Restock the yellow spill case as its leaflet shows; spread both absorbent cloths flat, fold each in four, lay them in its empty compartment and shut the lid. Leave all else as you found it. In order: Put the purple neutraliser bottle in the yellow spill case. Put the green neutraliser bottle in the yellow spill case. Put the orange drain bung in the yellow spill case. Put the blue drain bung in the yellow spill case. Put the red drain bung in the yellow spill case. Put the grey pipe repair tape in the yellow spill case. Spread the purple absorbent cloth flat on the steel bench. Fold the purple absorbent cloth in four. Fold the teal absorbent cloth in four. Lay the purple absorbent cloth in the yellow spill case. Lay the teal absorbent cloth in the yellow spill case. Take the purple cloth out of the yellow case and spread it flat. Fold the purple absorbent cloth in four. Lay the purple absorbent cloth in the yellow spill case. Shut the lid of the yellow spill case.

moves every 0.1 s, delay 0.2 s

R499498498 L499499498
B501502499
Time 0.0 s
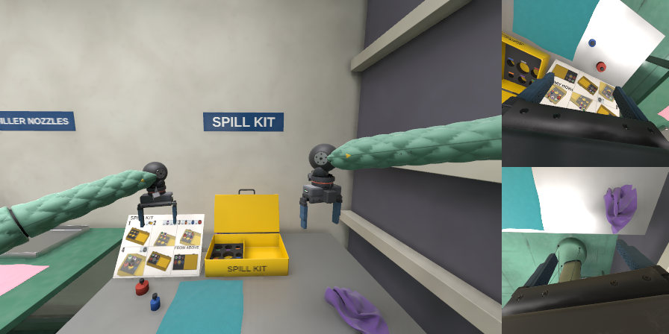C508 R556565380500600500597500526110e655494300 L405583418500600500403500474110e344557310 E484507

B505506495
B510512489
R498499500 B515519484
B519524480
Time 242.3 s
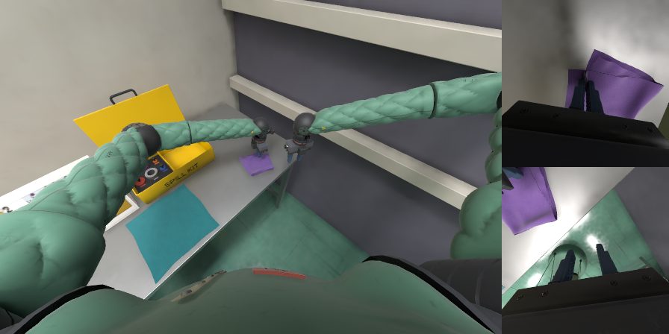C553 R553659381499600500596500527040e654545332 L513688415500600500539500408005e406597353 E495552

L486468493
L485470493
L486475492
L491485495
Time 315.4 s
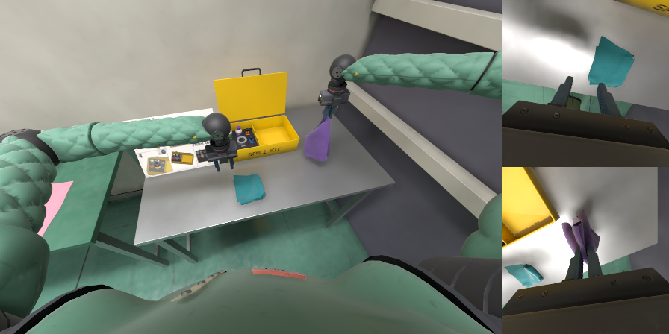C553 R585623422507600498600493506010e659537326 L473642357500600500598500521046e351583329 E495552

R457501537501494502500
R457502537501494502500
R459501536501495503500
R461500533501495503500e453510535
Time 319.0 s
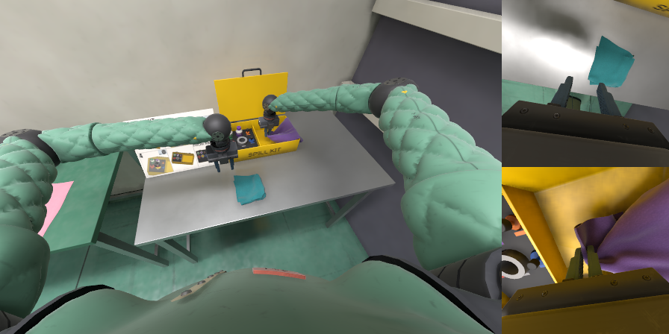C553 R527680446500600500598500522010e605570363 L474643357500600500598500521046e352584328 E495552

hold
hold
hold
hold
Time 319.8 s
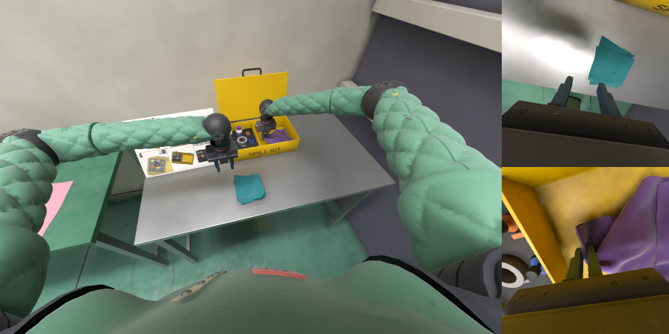C553 R524683446500600500598500522010e604571363 L474642357500600500598500521046e352583328 E495552

hold
hold
R500499499500500500515
R500499499500500500510
hold
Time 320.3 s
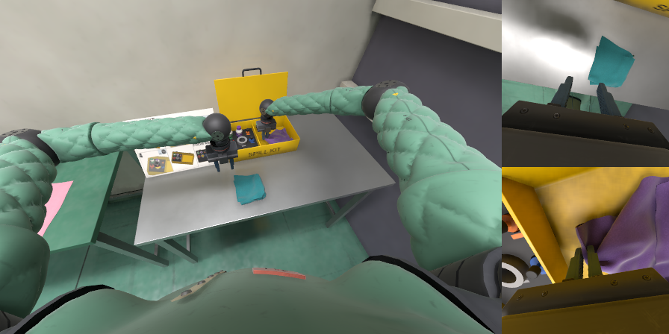C553 R524683446500600500598500522010e604571363 L474642357500600500598500521046e352583328 E495552

hold
R499490498
R497475496
R496460492500500500504 L499498498
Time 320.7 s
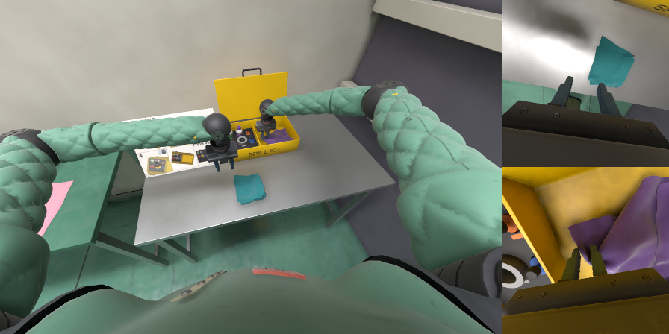C553 R524682446500600500598500522020e604570363 L474642357500600500598500521046e352583328 E495552

R497452486 L497498498
R497450477500500500508 L494499497
R497455469 L491499496
R497465460500500500504e513480496 L489499496
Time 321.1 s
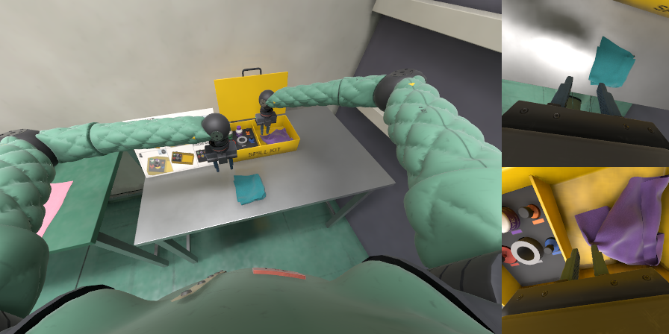C553 R522662438500600500598500522028e611560362 L472642356500600500598500521046e350583327 E495552

R496476452 L487499496
R495485447499500500503 L485499496
R496491446 L485499496
R496495444499500500504 L484499496e488496489
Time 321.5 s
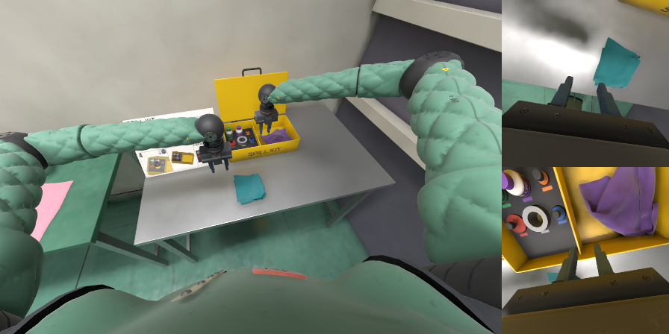C553 R520652419500600501598500522035e620550358 L466642356500600500598500521046e346582323 E495552

R496498444 L485499495e489494490
R495500444499500500503 L484499495e488497488
R495501444 L485499495e489500488
R495504444500500500503 L485499495e489500488
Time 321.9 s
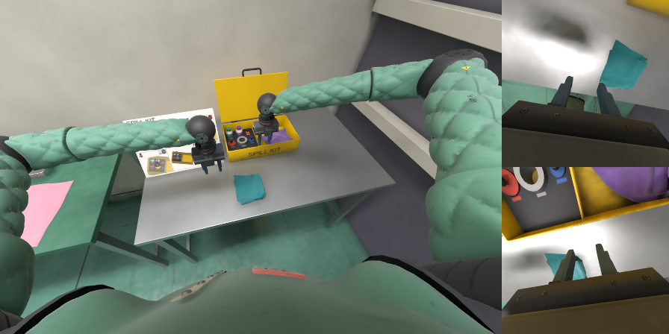C553 R517652396500600500598500521042e627549354 L459642354500600500598500521046e340580318 E495552

R496508444 L485499496e490498489
R497515449 L486499496e491497490
R497524453 L487498496
R497529462 L490498496
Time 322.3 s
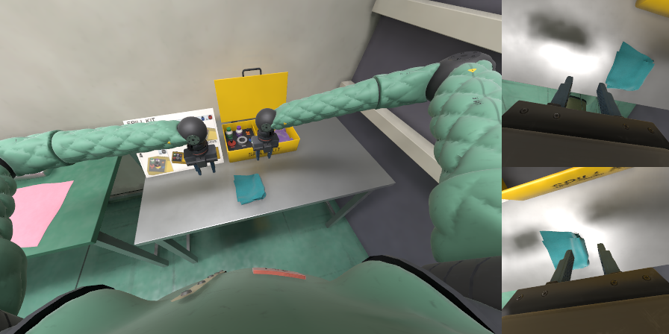C552 R516656376500600501598500521045e630551353 L454642353500600500598500521046e335579313 E495552

R497530472 L493499497
R499522483499500500504 L496499498
R501510492 L499499499
R501501497
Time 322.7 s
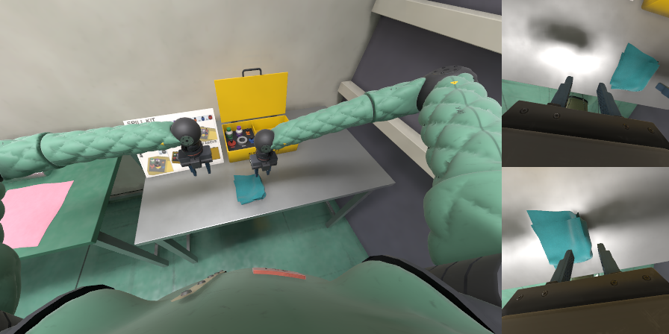C552 R514668364500600500598500521049e628559354 L450642352500600500598500521046e332579310 E495552

R501499499500500500497
Re494499503
hold
R500498499
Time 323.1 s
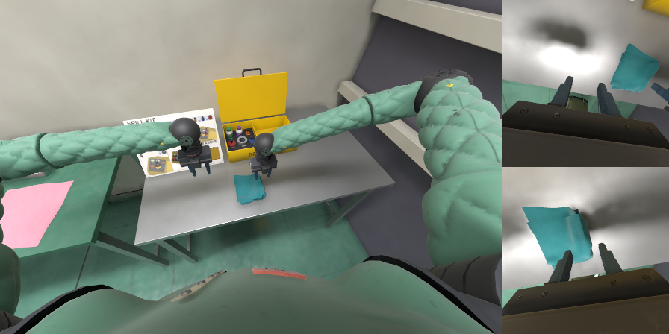C552 R514668364500600500598500521046e628559354 L450642352500600500598500521046e332578310 E495552

hold
hold
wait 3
R501499499 L502499499
hold
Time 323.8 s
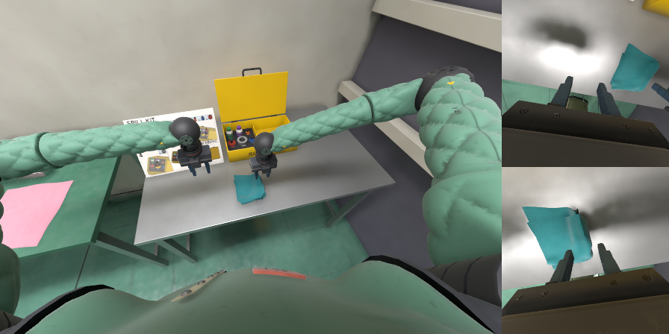C552 R514668364500600500598500521046e627558354 L450642352500600500598500521046e332578310 E495552

hold
hold
R501514499500499502500
R500529499500499504500
R500535498499499504500
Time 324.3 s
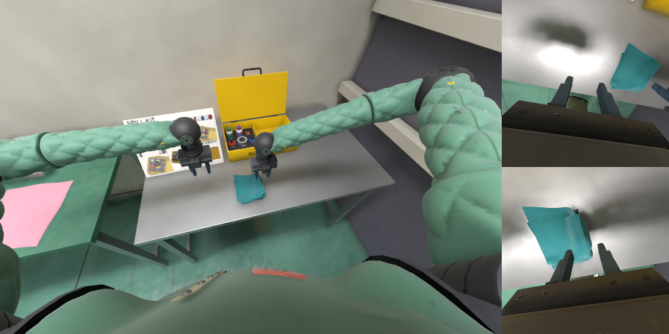C552 R514670364499600500598501522046e628559354 L450642352500600500598500521046e332578310 E495552

R501532500499499504500 L501498499
R501525499499499503500
R501518499
R500512499
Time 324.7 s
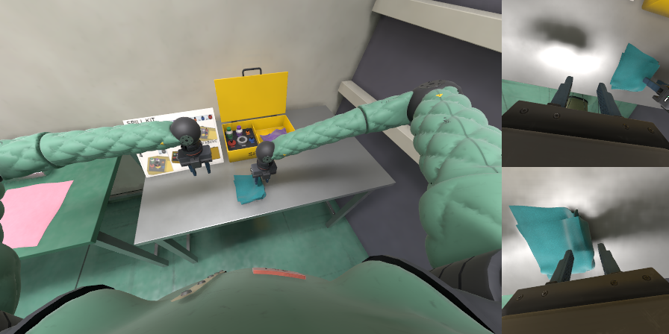C552 R514683364494600498597506523046e628569353 L450642352500600500598500521046e332578310 E495552

R500511498501500500491e494508502
R498506498500500501500e495504502
R496501498500500502482
R496500498500500503500
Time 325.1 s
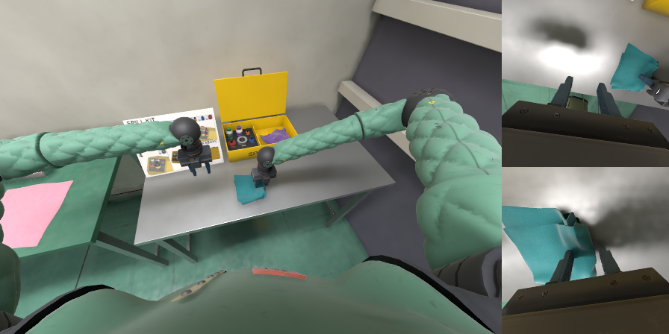C552 R514689364493600498597507523037e627572353 L450642352500600500598500521046e332579310 E495552

R495500498499500503490
R495500498499500504500
R495500497499500504491
R496499497
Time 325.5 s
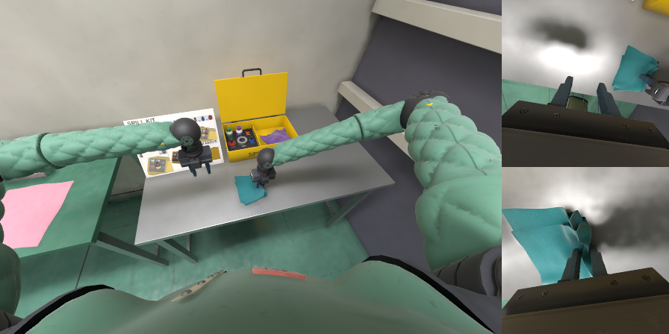C552 R512689364489599497597511523018e628573353 L450643352500600500598500521046e332579310 E495552

R496500497500500501495
R495499497500500500495
R495499497
R497499498
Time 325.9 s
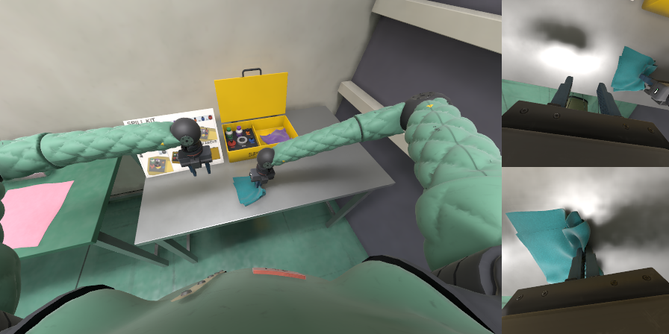C552 R509689363486599497596514523004e627574353 L450643352500600500598500521046e332579310 E495552

R499499498
hold
hold
hold
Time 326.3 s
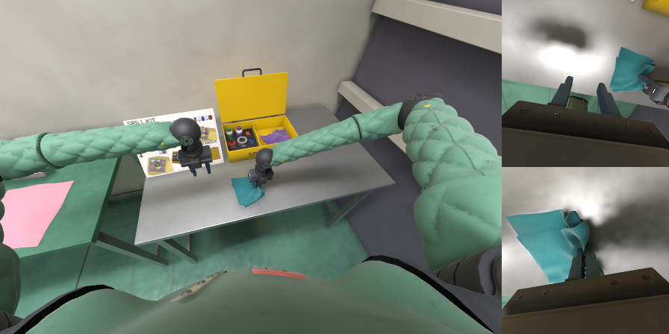C552 R509689363486599497596514523004e626574353 L450642352500600500598500521046e332579310 E495552

R496484498
R491468496
R487456496e494478507
R486450496e494475507
R488446497e497473505
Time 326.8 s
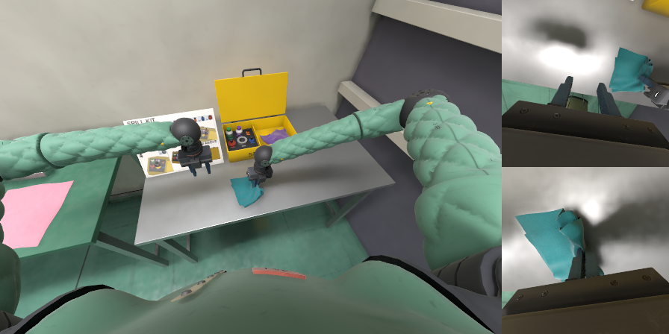C552 R505678362486599497596514523004e626568354 L450642352500600500598500521046e332579310 E495552

R491444498e499473503
R494444501e499471502
R497444503e502471500
R500445506e503470498
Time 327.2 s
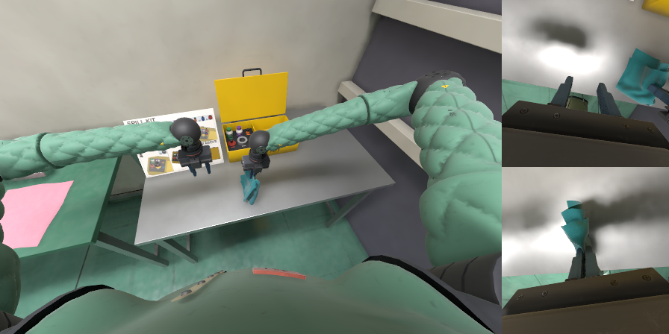C552 R501655362486599497596514523004e626555355 L450642352500600500598500521046e332578310 E495552

R502447511
R506453521500500499500
R509461532
R512471542500500498500e502485498
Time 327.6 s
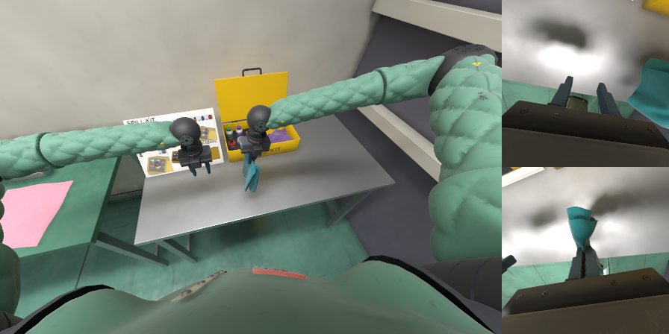C552 R502633367487599497596514523004e629543353 L450642352500600500598500521046e332578310 E495552

R513480547501500498500
R514487551501501497500
R515493552501501497500
R515496553501500497500e488501507
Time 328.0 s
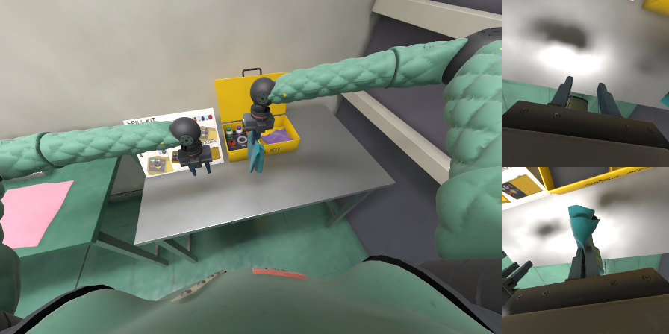C552 R506624384489599497597511523004e630538352 L450642352500600500598500521046e332579310 E495552

R515498552501500497500e487503508
R515500552e485504509
R514502551501501498500
R515501552502501497500
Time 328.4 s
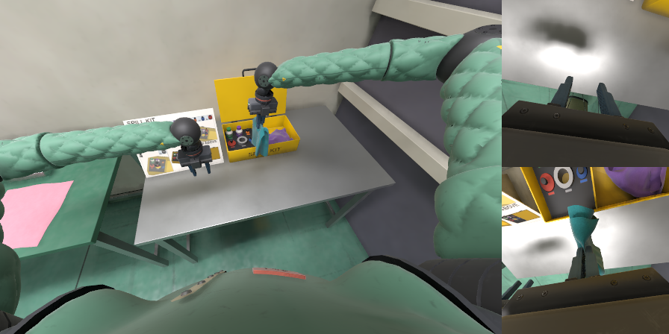C553 R513624409493600498597507523004e627538354 L450643352500600500598500521046e332579310 E495552

R515501552502500497500
R515502551502500497500
R513502549e474508513
R512501543501500498500
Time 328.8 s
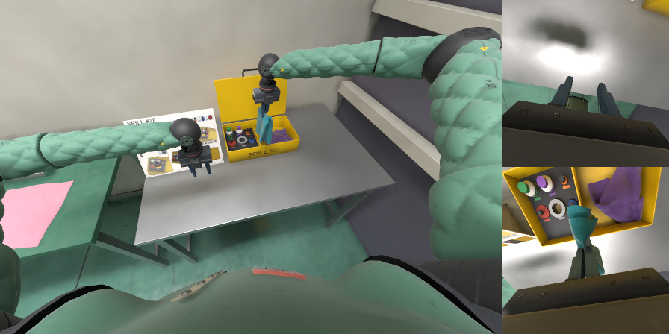C553 R520625431497600499597503522004e621540357 L450643352500600500598500521046e332579309 E495552

R509500532501500498500
R506500517
R502499505
hold
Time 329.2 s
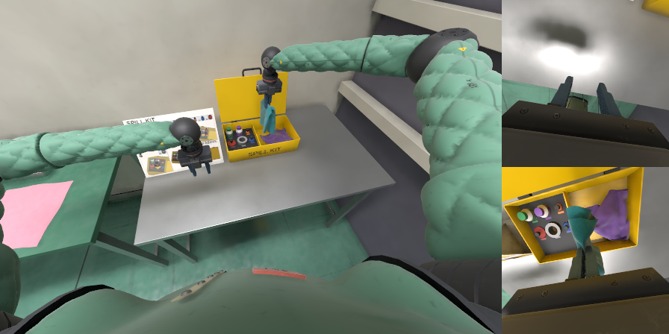C553 R524626445499600499597501522004e615541360 L450642352500600500598500521046e332578309 E495552

hold
hold
R501499499
hold
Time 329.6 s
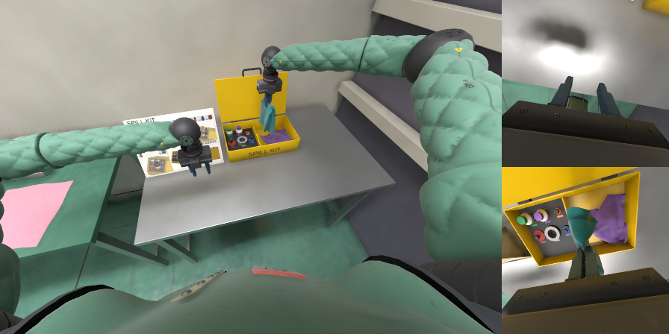C553 R524625446500600500597500522004e614541360 L450642352500600500598500521046e332578309 E495552

hold
hold
hold
hold
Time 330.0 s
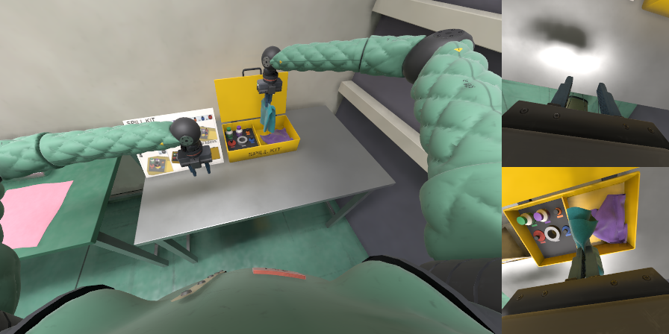C553 R524626446500600500597500522004e615541360 L450642352500600500598500521046e332578309 E495552

hold
hold
hold
hold
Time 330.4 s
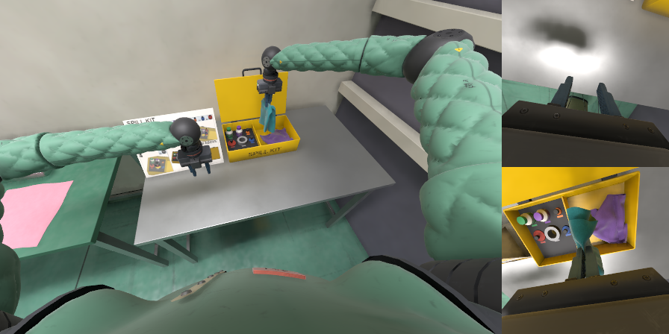C553 R524626446500600500598500522004e615541360 L450642352500600500598500521046e332578309 E495552

hold
hold
hold
hold
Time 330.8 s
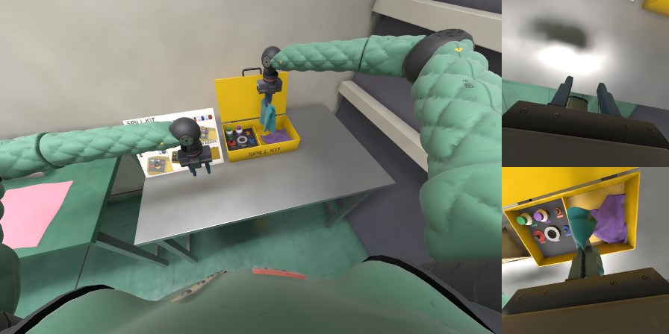C553 R524626446500600500597500522004e615541360 L450642352500600500598500521046e332578309 E495552

hold
hold
hold
hold
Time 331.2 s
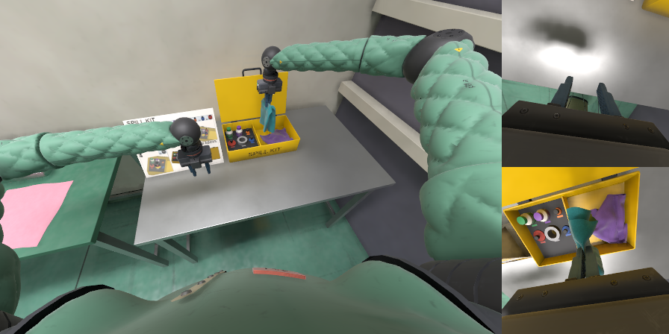C553 R524626446500600500597500522004e615541360 L450642352500600500598500521046e332578309 E495552

hold
hold
hold
hold
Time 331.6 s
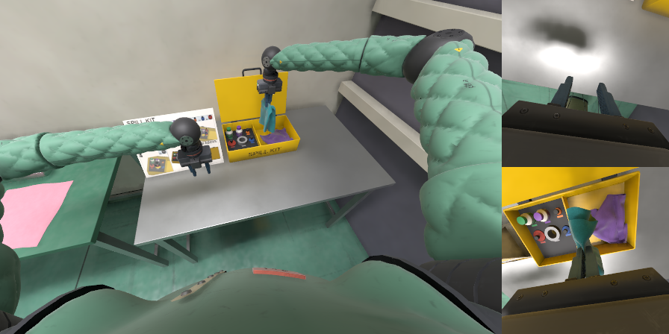C553 R524626446500600500597500522004e615541360 L450642352500600500598500521046e332578309 E495552

hold
R498498487
R495498474
R494498466
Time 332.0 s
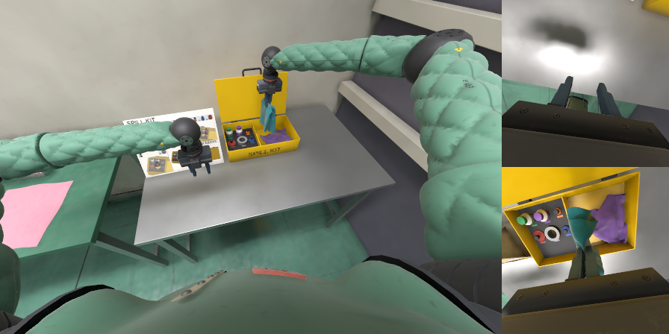C553 R523626444500600500598500522004e615541360 L450642352500600500598500521046e332578309 E495552

R493498463
R493499462e504499498
R492500462e502498499
R493499463
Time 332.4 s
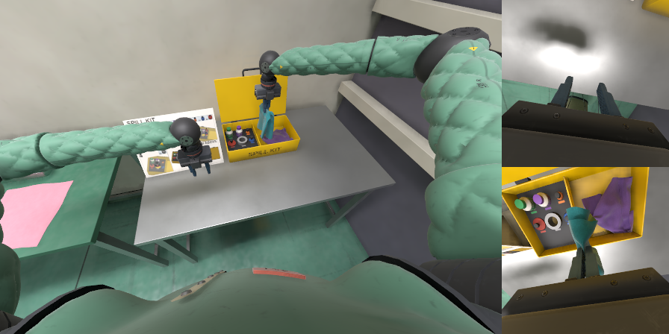C553 R519626428500600500597500522004e620539357 L450642352500600500598500521046e332578309 E495552

R492499463
R493498466500500500500
R495498473
R498498483
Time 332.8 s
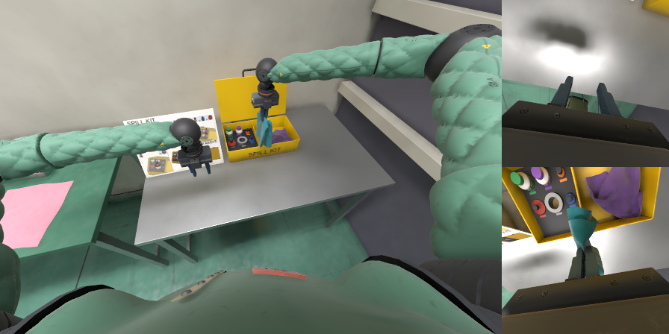C553 R516626413500600501598500522004e624538355 L450642352500600500598500521046e332579309 E495552

hold
hold
hold
hold
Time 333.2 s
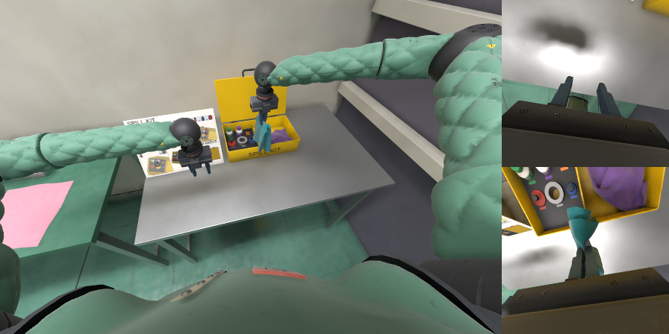C553 R515626411500600500598500522004e625538355 L450642352500600500598500521046e332579310 E495552

hold
hold
hold
hold
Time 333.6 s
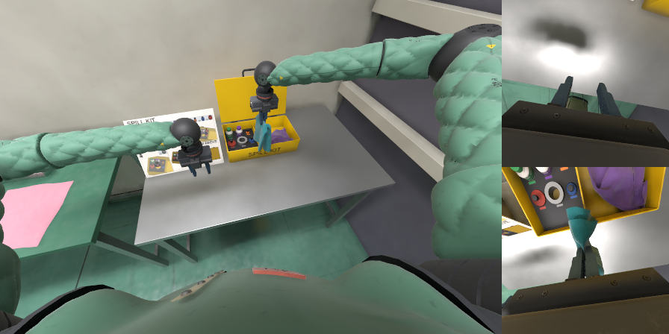C553 R515626411500600500598500522004e625538355 L450642352500600500598500521046e332579310 E495552

hold
hold
hold
hold
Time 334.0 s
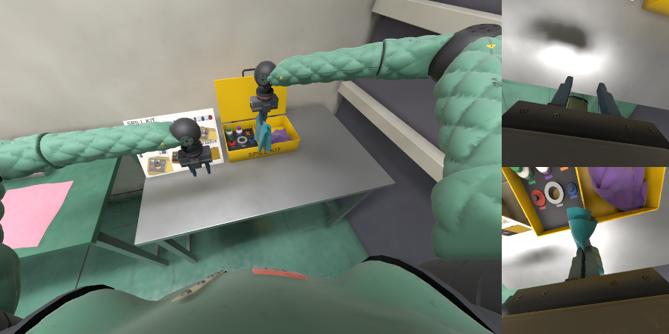C553 R515626411500600500598500522004e625538355 L450642352500600500598500521046e332579310 E495552

hold
hold
hold
hold
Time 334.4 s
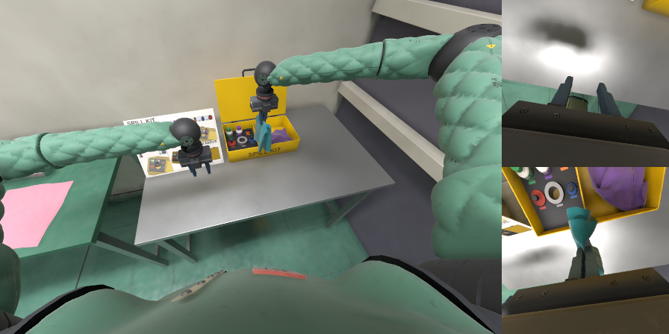C553 R515626411500600500598500522004e625538355 L450642352500600500598500521046e332579310 E495552

hold
hold
hold
hold
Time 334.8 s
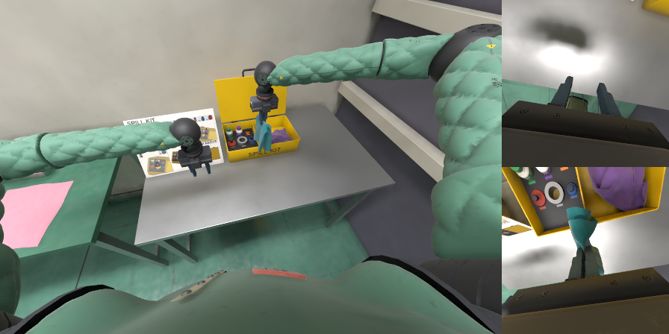C553 R515626411500600500598500522004e625538355 L450642352500600500598500521046e332579310 E495552

hold
R515499497 L511498509
R532500496e518503490 L522497520
R546501496e529503483 L531495527
R553500495e533503479 L536495532
R555500493e535504476 L537495534
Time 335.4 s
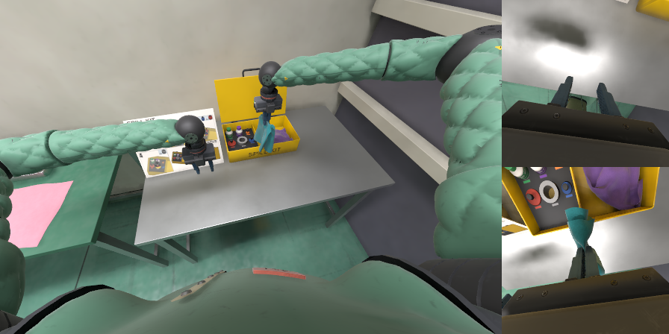C553 R526626410500600500597500522004e634537349 L458642359500600500598500521046e340580318 E495552

R554500493e532504476 L537495534
R552500493 L535495534
R554500494 L535495535
R552500494 L534495534
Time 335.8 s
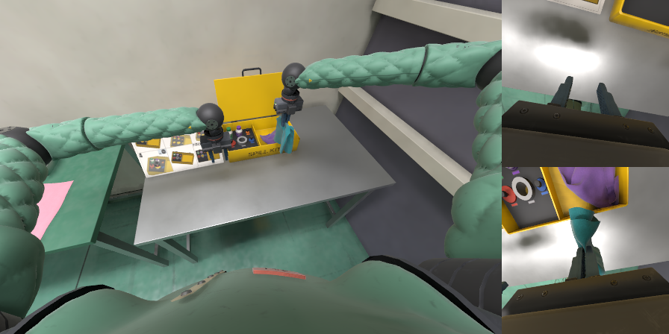C553 R549627407499600500598501522004e650538336 L473640374500600500598500521046e355580332 E495552

R551500494e525505475 L535495535e542499529
R551500494e523504475 L536496537e543498528
R550500494e521506476 L535497537
R548500495e519507477 L535498537
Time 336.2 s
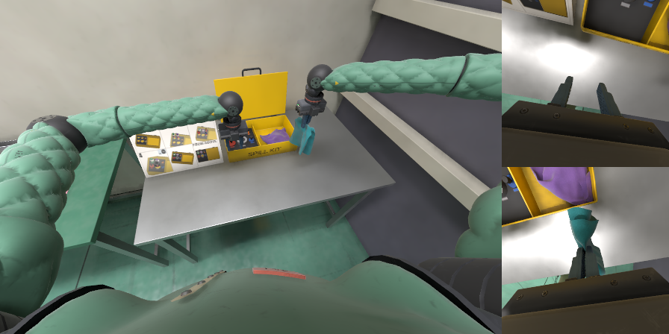C553 R571628404499600500597501522004e663540322 L489639390500600500598500521046e371580344 E495552

R547500496e516505479 L535497539
R543500496 L534499539
R540499496 L533499540
R536500497 L532500540
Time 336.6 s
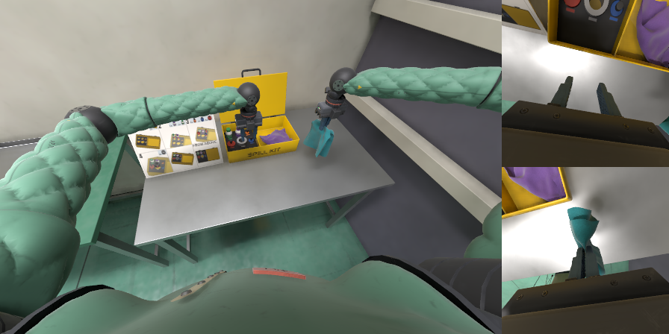C553 R591629403499600500597501522004e672542309 L504639406500600499598501521046e389580353 E495552

R533500498 L533501541
R530500499 L532503542
R527500500 L530506542
R525500500 L529509542
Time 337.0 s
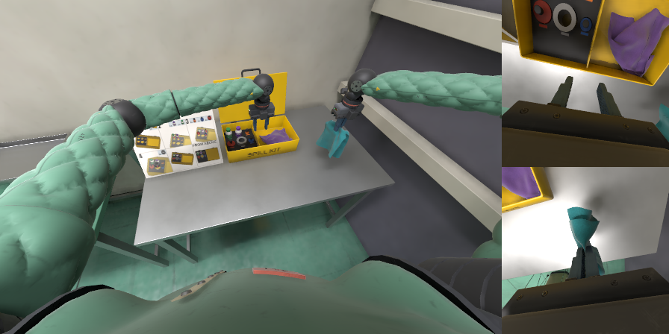C553 R604630402499600500597501522004e677545300 L517640421500600499598501521046e409579359 E495552

R523499499e502500496 L529513540
R520500499 L525521534
R514499499 L519530527
R506499499500500499500 L511533517
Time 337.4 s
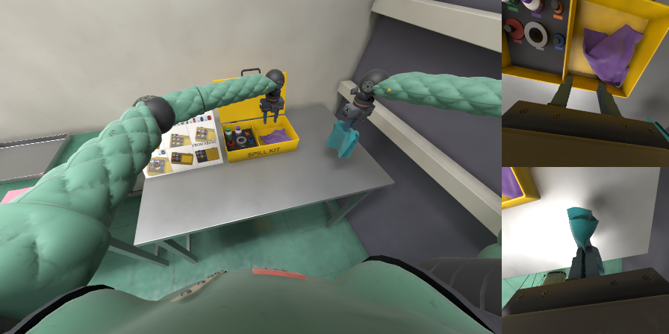C553 R616630402499600500598501522004e679544295 L531646440500600499598501521046e431579361 E495552

R501499499 L504530508
R498499499 L500518502
L499506499
L498499499
